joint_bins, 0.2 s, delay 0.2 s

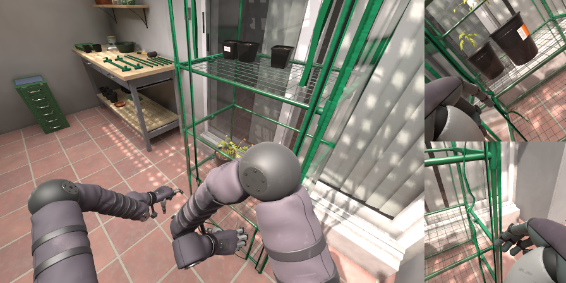R joints -41 47 2 124 105 -70 30, 424 -40 647, 61 0 -80, -1 -100 -1, 114, tips 15 -25 137, 21 110 141, 4 109 141, -12 110 136, -28 111 118. L joints 31 57 11 104 -74 -28 1, 658 222 489, 25 -23 -94, -69 64 -34, 82, tips 15 25 137, 15 -109 140, 7 -35 79, -9 -33 70, -22 -32 63. Torso joints 297. Camera 60 3 1356, 80 1 -60, 1 -100 0

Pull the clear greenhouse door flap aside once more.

done
